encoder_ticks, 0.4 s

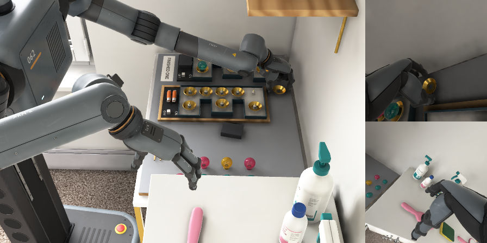R joints 72 111 -58 131 -92 61 -135, 449 -241 1163, -1 -1 -100, 100 1 -1, 96, tips 17 -13 122, 29 106 123, 6 107 125, -18 107 121. L joints 36 32 -27 46 18 -43 44, 712 431 813, 3 2 -100, -90 -44 -4, 27, tips 17 -17 123, 26 -77 125, 6 -44 74, -13 -40 66. Torso joints 727. Camera 586 -766 1850, -13 68 -72, 99 15 -3
2862,3310,1385,3535,999,2747,516,96,17,-13,122,29,106,123,6,107,125,-18,107,121,2457,2409,1746,2568,2249,1564,2554,27,17,-17,123,26,-77,125,6,-44,74,-13,-40,66,727

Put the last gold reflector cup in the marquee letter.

2862,3311,1385,3535,999,2747,516,96,17,-13,122,29,106,124,6,107,125,-18,107,121,2454,2412,1748,2579,2249,1556,2553,24,17,-18,123,26,-74,124,6,-44,74,-13,-40,66,727
